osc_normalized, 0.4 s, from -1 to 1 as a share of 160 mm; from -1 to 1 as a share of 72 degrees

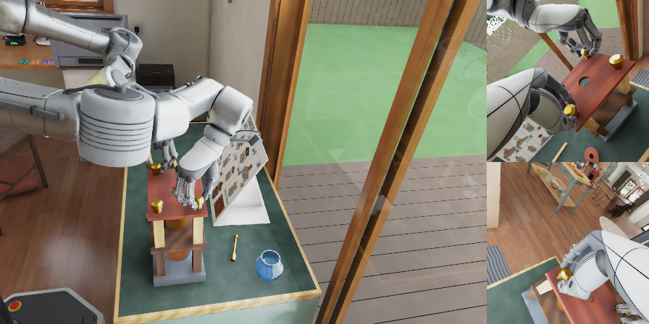R 604 -181 287, 0 0 -100, -86 -51 1, 23, tips 15 28 134, 25 67 136, 6 69 135, -11 44 71. L 511 -34 288, 1 0 -100, -95 32 -1, 19, tips 16 -32 134, 26 -67 136, 6 -67 135, -11 -43 67. Base. Camera 518 -844 866, 23 79 -57, 97 -21 9

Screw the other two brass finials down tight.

[0.004, 0.002, -0.007, 0.002, -0.005, -0.598, 0.91, 0.009, 0.072, -0.020, -0.005, -0.046, -0.015, 0.001, -0.032, -0.016, 0.000, 0.002, -0.030, -0.004, 0.005, -0.006, 0.005, 0.000, -0.594, 0.94, 0.001, -0.050, -0.021, 0.000, 0.025, -0.016, 0.001, 0.023, -0.014, 0.000, -0.006, -0.017, 0.000, 0.000, 0.000]
